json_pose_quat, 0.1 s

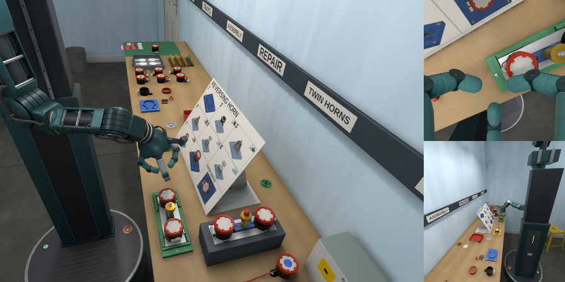R 218 361 100, 9 25 -96, 56 -82 -16, 35, tips 0 -25 136, 22 13 136, -22 13 136. Base. Camera 811 277 685, -74 29 -60, 30 95 8
{"arm": {"position": [0.218, 0.361, 0.100], "rotation": [0.107, -0.950, -0.283, -0.080], "gripper": 0.035, "thumb": [0.000, -0.025, 0.136], "index": [0.022, 0.013, 0.136], "middle": [-0.022, 0.013, 0.136]}, "base": [0.000, 0.000, 0.000]}

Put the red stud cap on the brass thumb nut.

{"arm": {"gripper": 0.065, "thumb": [0.000, -0.050, 0.151], "index": [0.044, 0.025, 0.151], "middle": [-0.044, 0.025, 0.151]}}
